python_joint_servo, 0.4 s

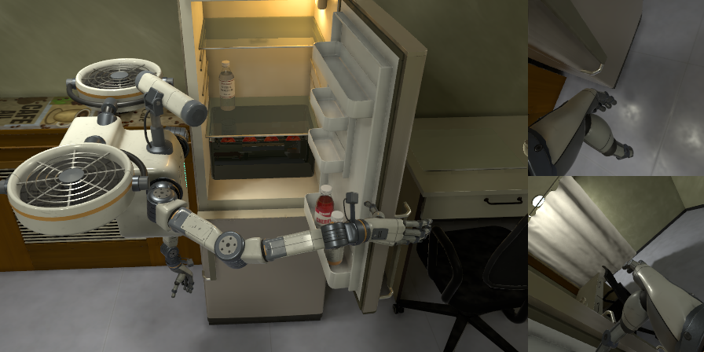R joints 83 45 -54 46 -71 36 -139, 701 -297 1193, 53 83 -17, 84 -53 0, 96, tips 15 -35 107, 21 128 109, 4 129 110, -13 129 106, -29 120 89. L joints -8 13 -90 25 126 23 17, 15 158 414, -20 -47 -86, -56 -67 49, 88, tips 15 4 124, 21 -98 125, 4 -98 125, -12 -98 122, -28 -98 105. Torso joints 551. Camera 294 -1293 2011, 4 82 -57, 100 -5 0
right.servo_j([1.453, 0.789, -0.940, 0.801, -1.233, 0.637, -2.429])
right.gripper.move(0.096)
right.move_thumb(0.015, -0.035, 0.107)
right.move_index(0.021, 0.128, 0.109)
right.move_middle(0.004, 0.129, 0.110)
right.move_ring(-0.013, 0.129, 0.106)
right.move_little(-0.029, 0.120, 0.089)
left.servo_j([-0.145, 0.221, -1.575, 0.439, 2.205, 0.406, 0.296])
left.gripper.move(0.088)
left.move_thumb(0.015, 0.004, 0.124)
left.move_index(0.021, -0.098, 0.125)
left.move_middle(0.004, -0.098, 0.125)
left.move_ring(-0.012, -0.098, 0.122)
left.move_little(-0.028, -0.098, 0.105)
torso.move(0.551)

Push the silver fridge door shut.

right.servo_j([1.455, 0.731, -0.913, 0.795, -1.186, 0.726, -2.507])
right.move_thumb(0.015, -0.028, 0.114)
right.move_index(0.021, 0.119, 0.117)
right.move_middle(0.004, 0.120, 0.118)
right.move_ring(-0.013, 0.120, 0.113)
right.move_little(-0.028, 0.116, 0.093)
left.move_thumb(0.015, 0.005, 0.124)
left.move_little(-0.028, -0.098, 0.106)
